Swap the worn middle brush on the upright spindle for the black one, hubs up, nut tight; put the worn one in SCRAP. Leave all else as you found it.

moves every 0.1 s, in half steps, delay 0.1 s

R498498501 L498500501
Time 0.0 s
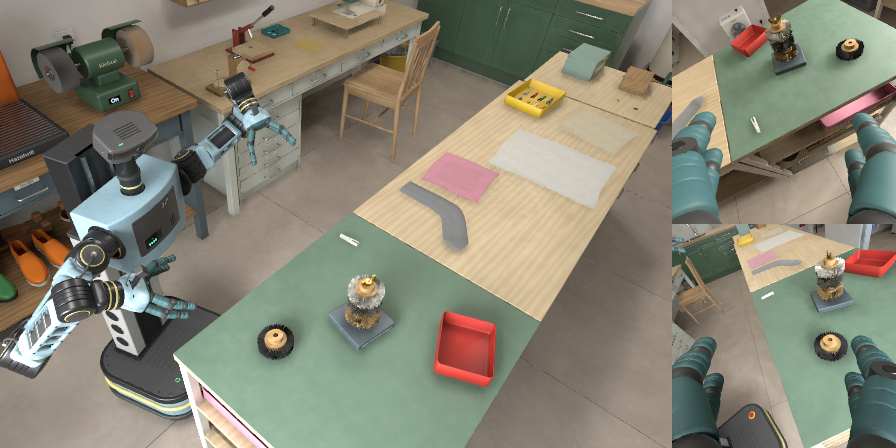C543 R424717428570544556551524417112t519434631i519566631m481566631r481434631e339753403 L467709556552561440415529456112t519566631i519434631m481434631r481566631e432736636

R498496501 L498496501
R498488501e500490500 L498488501e500490500
R498478501e500478500 L498478501e500478500
R498464501e498464501 L497464502e498464501
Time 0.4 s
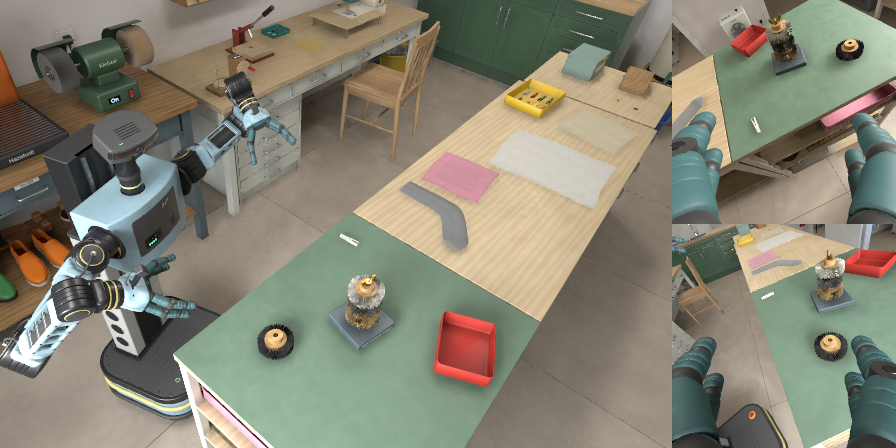C543 R424717428570544556551524417112t519434631i519566631m481566631r481434631e340753403 L467709556552561440415529456112t519566631i519434631m481434631r481566631e432735636

R497452502e500454500 L497454502e500454500
R498442501e504446500 L497442502e503446498
R498434501e508442498 L498434501e506440494
R498438501e508444498 L498438501e506444494
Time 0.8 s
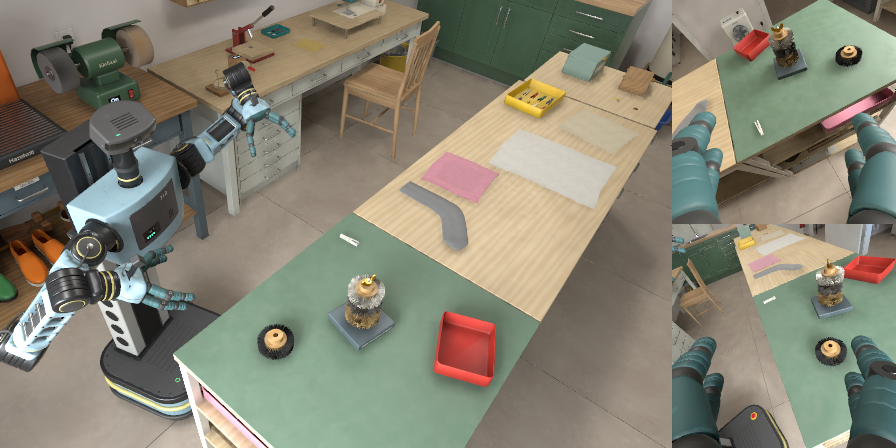C543 R424708428570544556551524417112t519434631i519566631m481566631r481434631e340746403 L467700556552561440415529456112t519566631i519434631m481434631r481566631e432728636

R498446501e504450500 L498446501e503450498
R497450502e500452500 L498450501e500452500
R497452502e500452500 L498452501e500452500
R498452504e500452500 L498452501e500454500
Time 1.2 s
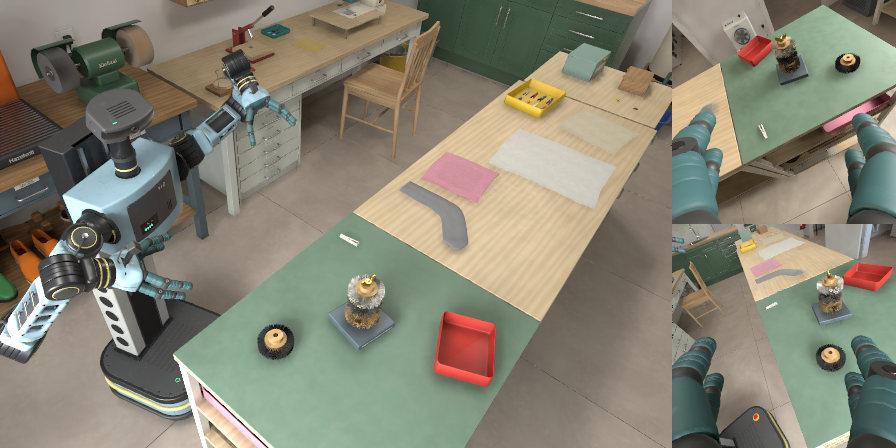C543 R424699427570544556551524417112t519434631i519566631m481566631r481434631e341736403 L467691556552561440415529456112t519566631i519434631m481434631r481566631e433719635

R498456501e500456500 L498456501e500456500
R498456501e502456499 L499456503e500456500
R498454501e502456499 L498454504e500456500
R498454501e500456500 L497456502e500456500
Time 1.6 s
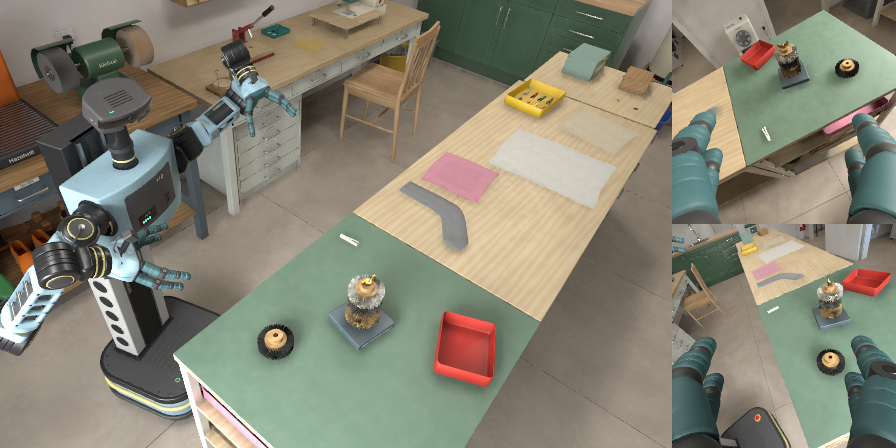C543 R424691427570544556551524417112t519434631i519566631m481566631r481434631e340729403 L467683556552561440415529456112t519566631i519434631m481434631r481566631e433711635

R498454501e500456500 L497456502e500456500
R498454501e500456500 L498456501e500456500
R498458501e500458500 L498456501e500456500
R498458504e500458500 L498456501e500456500
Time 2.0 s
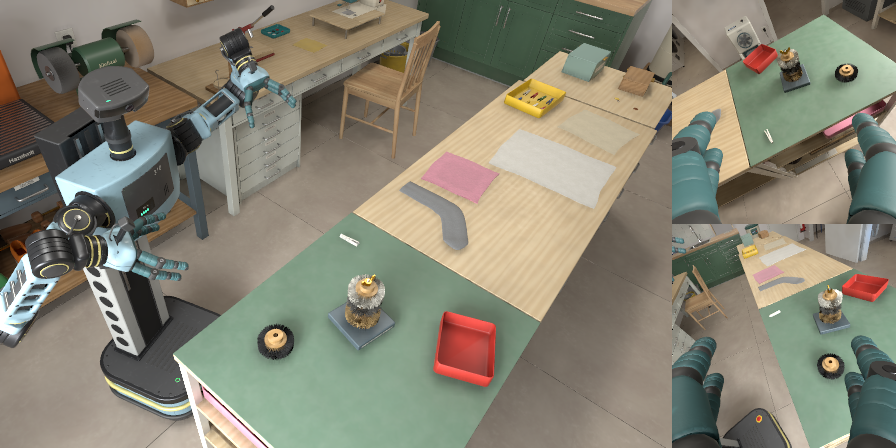C543 R424683427570544556551524417112t519434631i519566631m481566631r481434631e341721403 L467676556552561440415529456112t519566631i519434631m481434631r481566631e433704635

R497458502e498458501 L498456501e500456500
R497452502e500454500 L498454501e500454500
R498450501e500452500 L497452502e500454500
R498454501e500454500 L497454502e500456500
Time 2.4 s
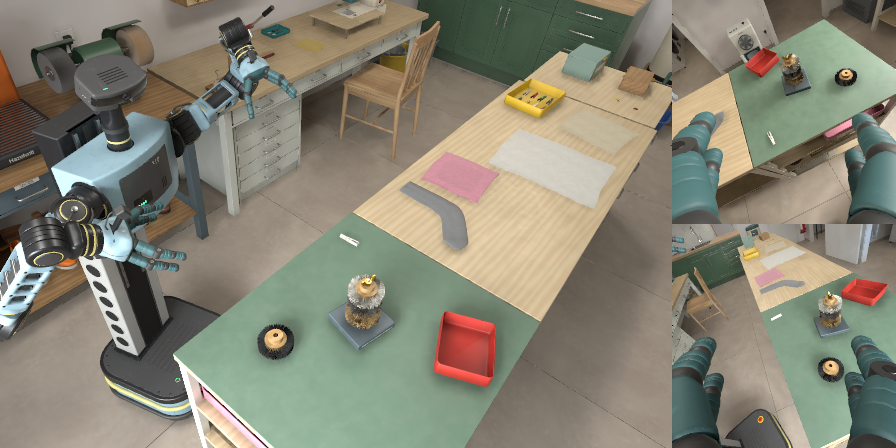C543 R424676427570544556551524417112t519434631i519566631m481566631r481434631e340714403 L467668556552561440415529456112t519566631i519434631m481434631r481566631e433696635

R498456501e500458500 L497458502e500458500
R498458501e500460500 L498458501e500458500
R498458501e502460499 L498458501e500458500
R497458502e500460500 L498458501e500458500
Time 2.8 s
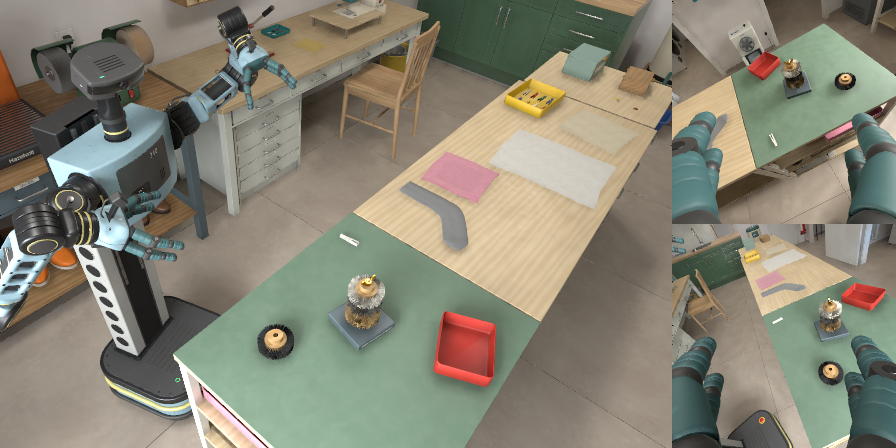C543 R424668427570544556551524417112t519434631i519566631m481566631r481434631e340706403 L467661556552561440415529456112t519566631i519434631m481434631r481566631e433689635

R497460502e498460501 L498460501e499460503
R498466504e492462502 L497466502e493462509
R499476503e494472501 L498476504e492470507
Le496486505
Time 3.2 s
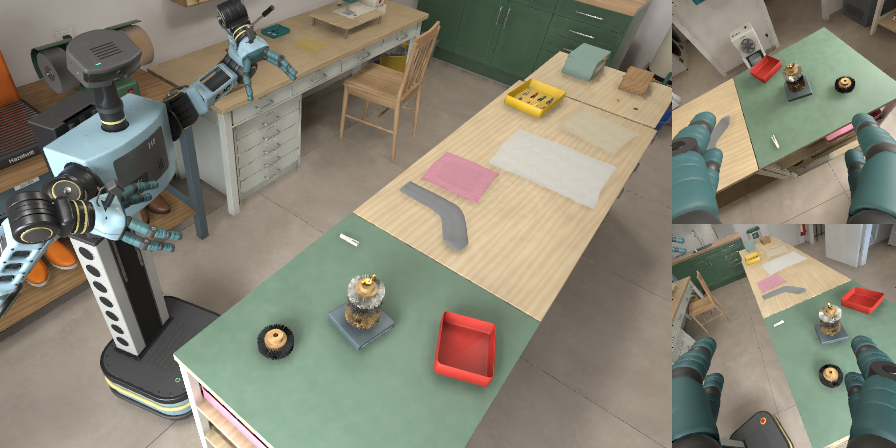C543 R424662428570544556551524417112t519434631i519566631m481566631r481434631e340699403 L467654556552561440415529456112t519566631i519434631m481434631r481566631e432682636

hold
L498498501
hold
hold
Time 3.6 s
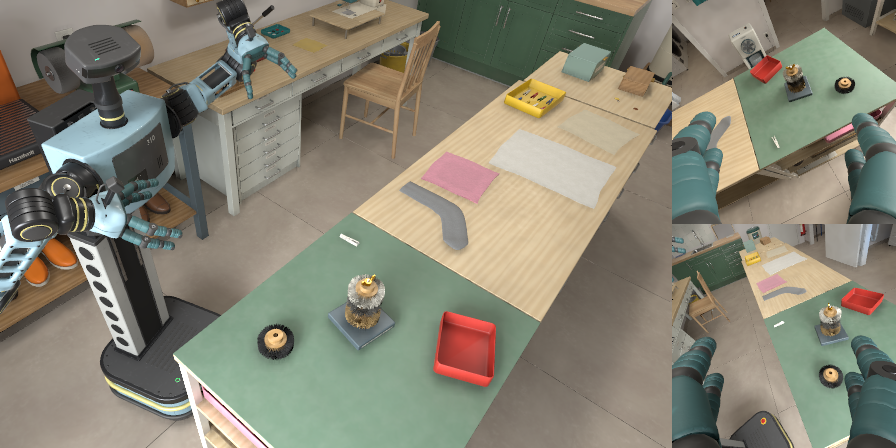C543 R425661428570544556551524417112t519434631i519566631m481566631r481434631e339697403 L467654556552561440415529456112t519566631i519434631m481434631r481566631e432680636

hold
hold
B500502497
B500506491
B499511482
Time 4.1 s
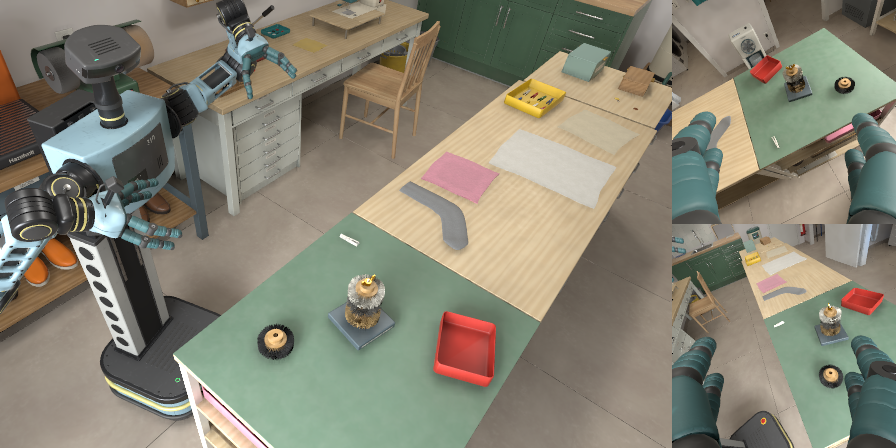C543 R424661428570544556551524417112t519434631i519566631m481566631r481434631e339697404 L467654556552561440415529456112t519566631i519434631m481434631r481566631e432680636

R499498505 B499517474
L500500507 B498522466
B499528458
B499532451
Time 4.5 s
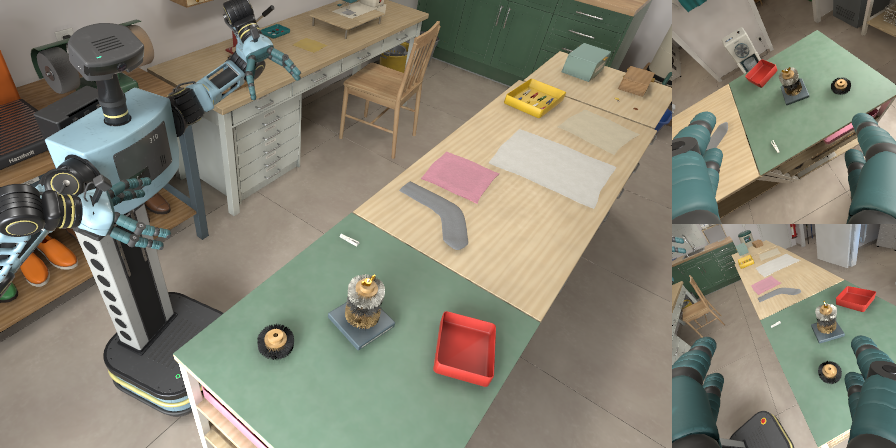C543 R420662428573544552546525415112t519434631i519566631m481566631r481434631e332697411 L470654554548561437413529461112t519566631i519434631m481434631r481566631e441680637

B499536444
B498540438
B499544432
B499547427
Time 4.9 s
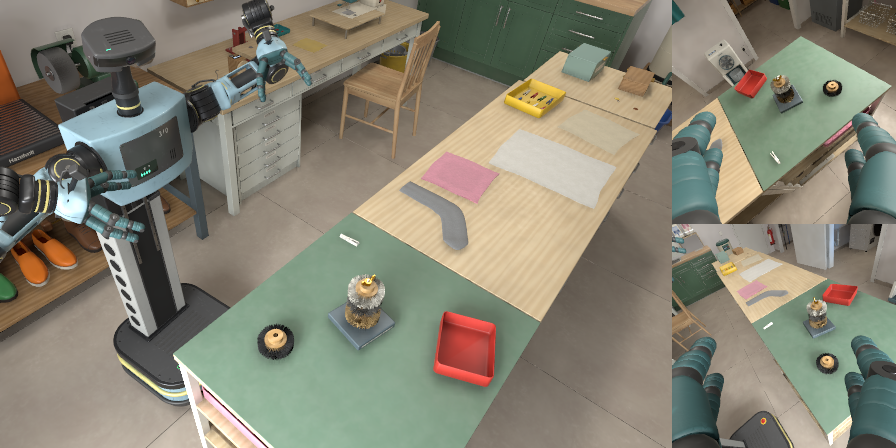C543 R407662434581544539531524408112t519434631i519566631m481566631r481434631e319697430 L478654549537561430407529477112t519566631i519434631m481434631r481566631e461680635

B499550423
B499553420
B500555417
B500556414
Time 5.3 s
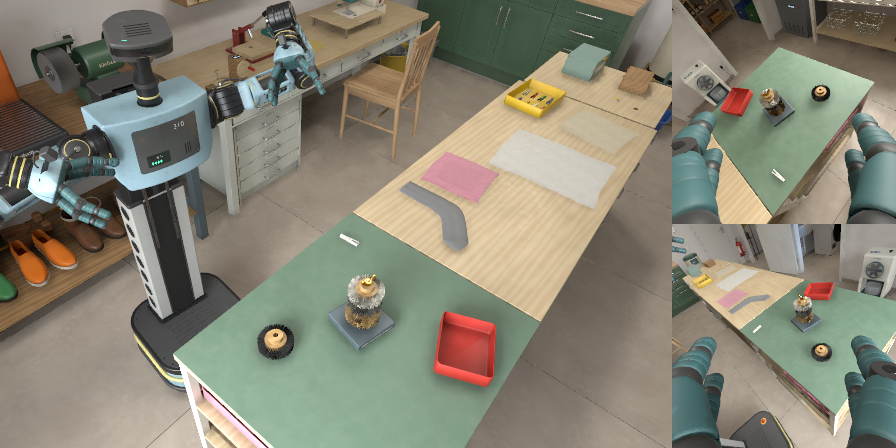C543 R394661442587544523513524404112t519434631i519566631m481566631r481434631e305697459 L485654542523561424405529495112t519566631i519434631m481434631r481566631e489680629

B500556412
B500556412
B500557412
B499556413
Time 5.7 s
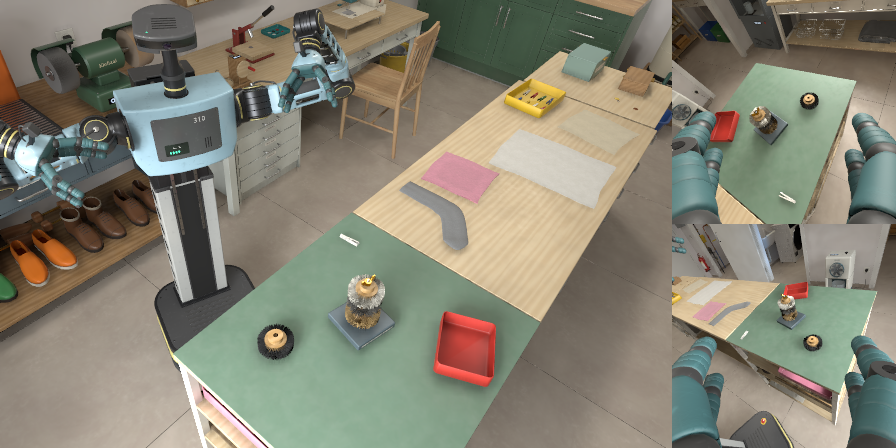C543 R380661456590544501489524404112t519434631i519566631m481566631r481434631e298697494 L493654531503561421406529518112t519566631i519434631m481434631r481566631e518680613

B499555415
B499553418
B499551421
B499548425
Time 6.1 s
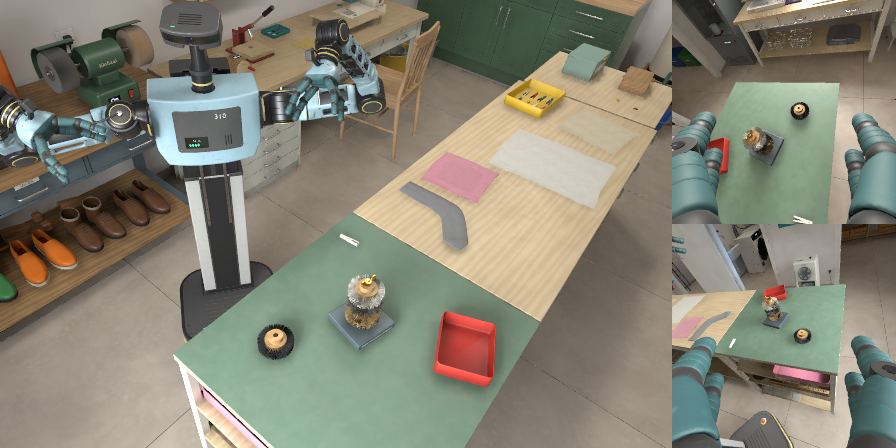C543 R369661476586544476463524410112t519434631i519566631m481566631r481434631e300697530 L498654517481561423415529543112t519566631i519434631m481434631r481566631e542680592

B499546430
B499542436
B499538442
B499533448
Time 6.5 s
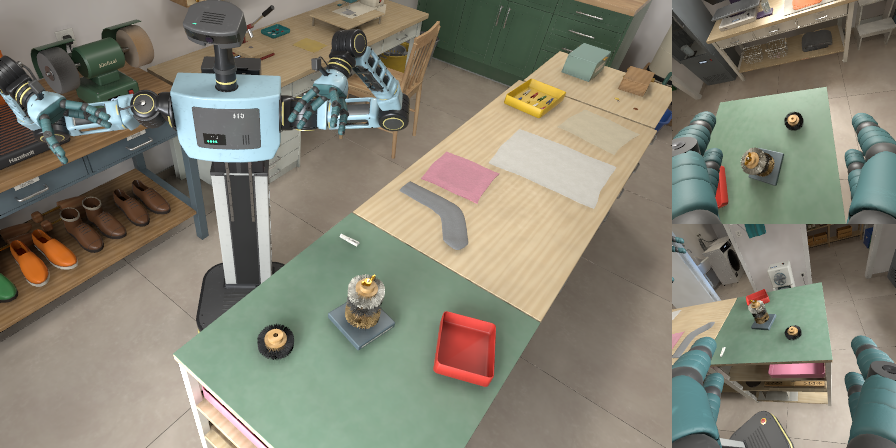C543 R365661491580544459445524420112t519434631i519566631m481566631r481434631e308697559 L499654505466561428425529560112t519566631i519434631m481434631r481566631e558680570

B499529455
B499524462
B499519470
B499514479
